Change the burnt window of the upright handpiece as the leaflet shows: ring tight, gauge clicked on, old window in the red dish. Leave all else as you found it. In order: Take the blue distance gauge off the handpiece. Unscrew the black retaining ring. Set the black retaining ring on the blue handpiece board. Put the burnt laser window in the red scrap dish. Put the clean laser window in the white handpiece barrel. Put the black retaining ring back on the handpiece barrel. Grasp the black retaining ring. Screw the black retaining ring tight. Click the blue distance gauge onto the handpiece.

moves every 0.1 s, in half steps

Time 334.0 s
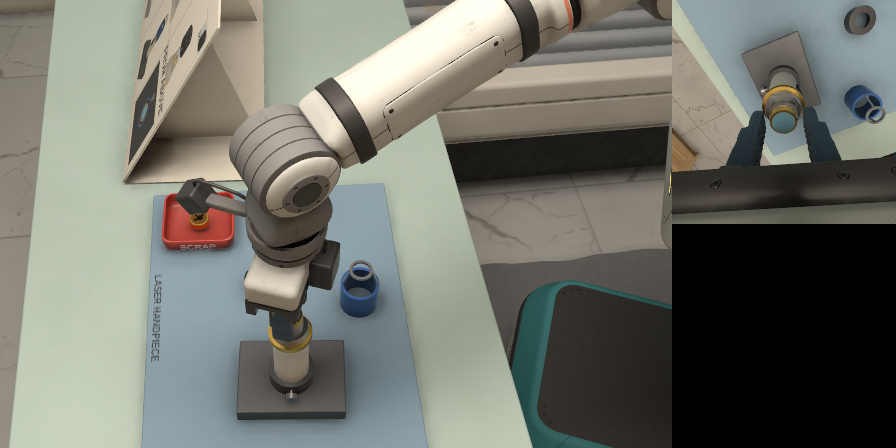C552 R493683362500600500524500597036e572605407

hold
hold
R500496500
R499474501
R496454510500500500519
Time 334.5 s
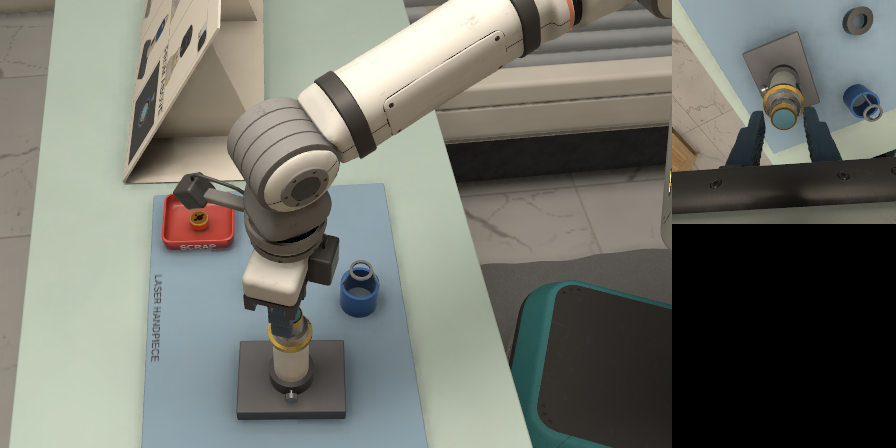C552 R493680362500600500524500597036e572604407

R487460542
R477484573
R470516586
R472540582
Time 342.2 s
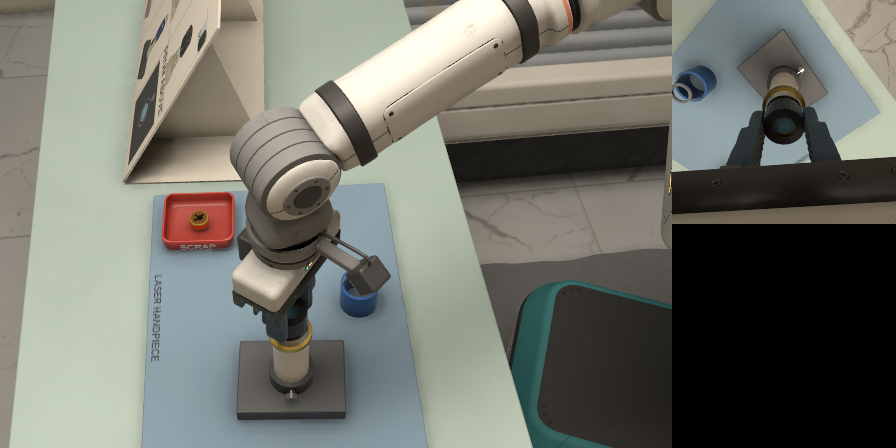C552 R493684362500600500440500420035e572605407

R500504497500618500500
R500504497500620500500
R500504497500620500500
R500504497500620500500
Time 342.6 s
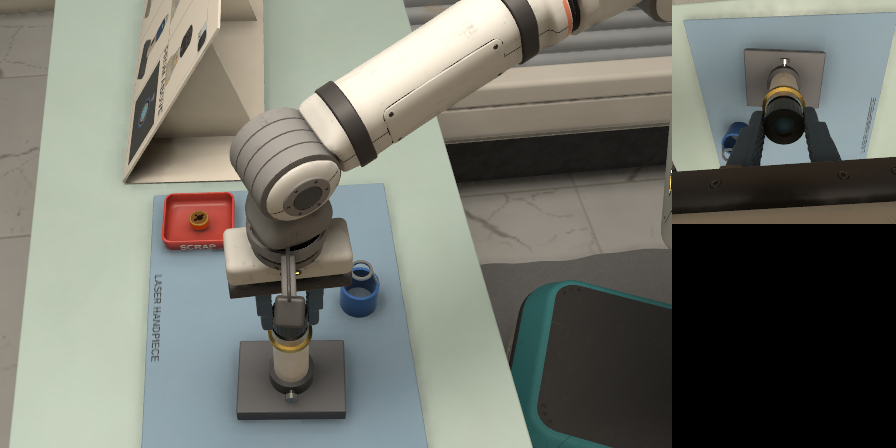C552 R493684362500600500400500495035e572605406

R500504497500612500500
R500504497500570500500
R500504497500526500500
hold
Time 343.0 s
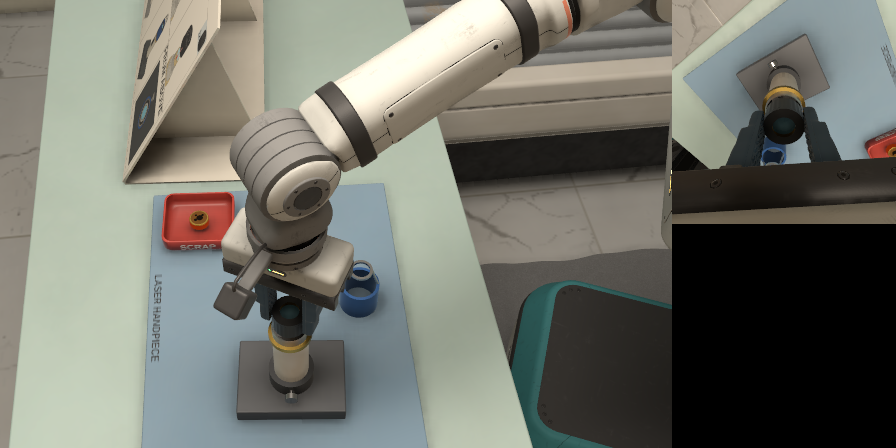C552 R493684362500600500407500537035e572605406

hold
R500504497500500500510
R500504497500500500508
hold
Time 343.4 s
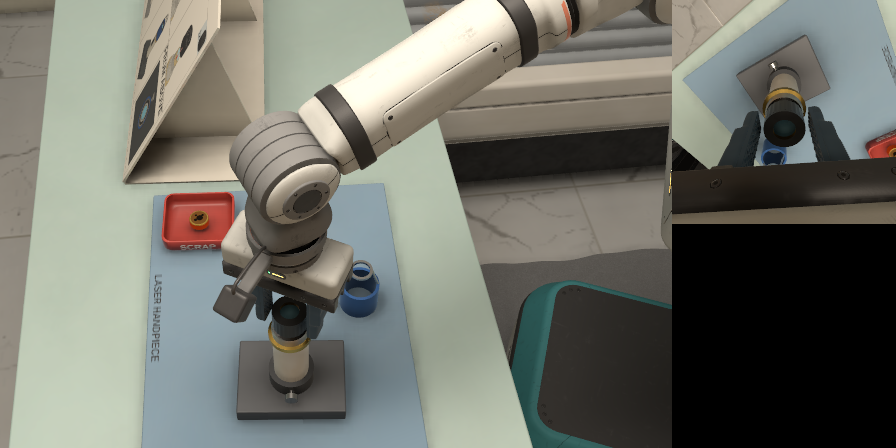C552 R493685362500600500407500537045e572606406

hold
R501498501500492500500
R500498500500450500500
R500498500500406500500
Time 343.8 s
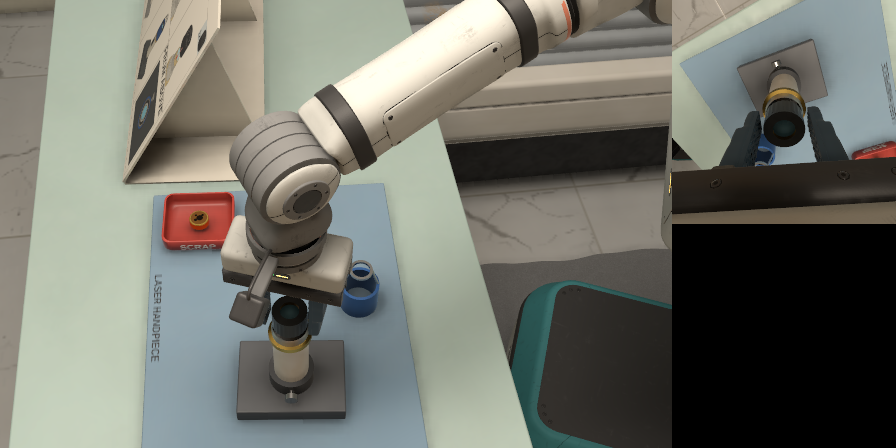C552 R493685362500600500401500512043e572606406

R501498501500386500500
R501500501500382500500
R500500500500380500500
R500500500500380500500
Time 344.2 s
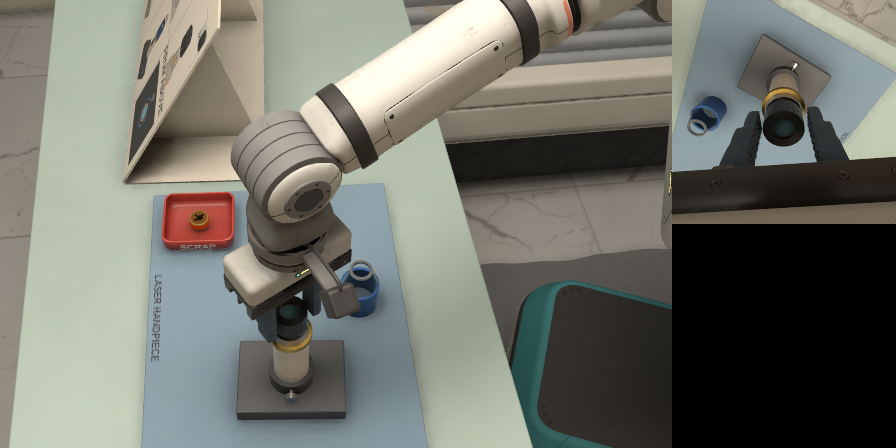C552 R493685362500600500428500431043e572605406

R500498500500380500500
R500498500500380500500
R500498500500380500500
R500500500500382500500
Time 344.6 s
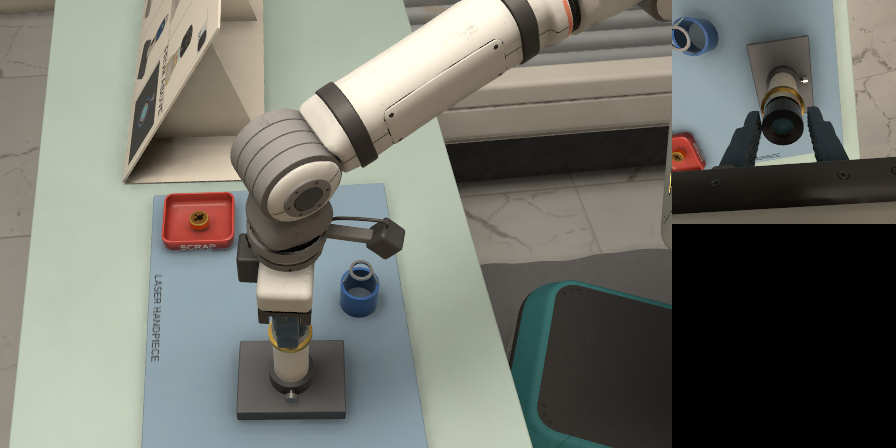C552 R493684362500600499509499400043e572605407

R500500500500382500500
R500498500501380501500
R500498500501380501500
R501498501501380499500
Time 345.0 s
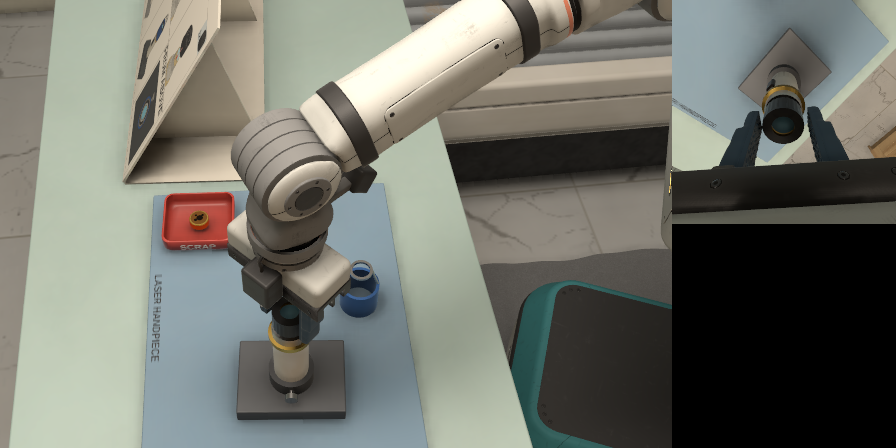C552 R493684362500600500583500445043e572605407

R501500501501382499500
R500500500500382500500
R500500500500380500500
R500498500500380500500
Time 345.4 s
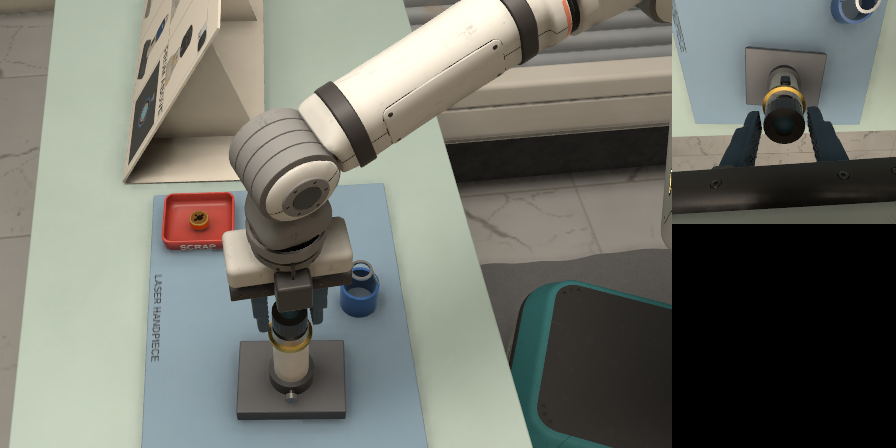C552 R493684362500600500595500531043e572605407

R500500500500380500500
R500500500500380500500
R500500500500382500500
R500498500500390500460
